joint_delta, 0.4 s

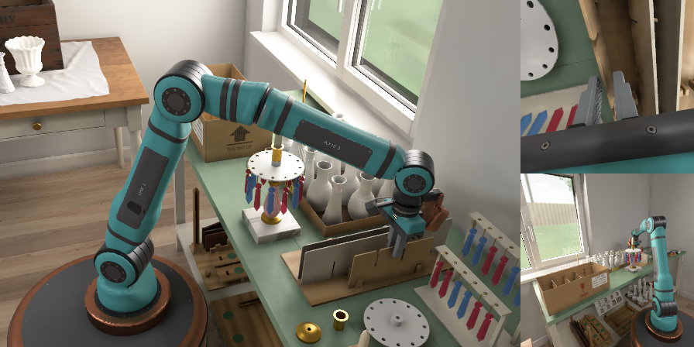R joints 46 15 91 0 74 -35, 577 -531 109, 0 0 -100, 18 98 0, 16. Base. Camera -269 -1169 962, 47 69 -55, 85 -53 6

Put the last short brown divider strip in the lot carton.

R500500496500505500484
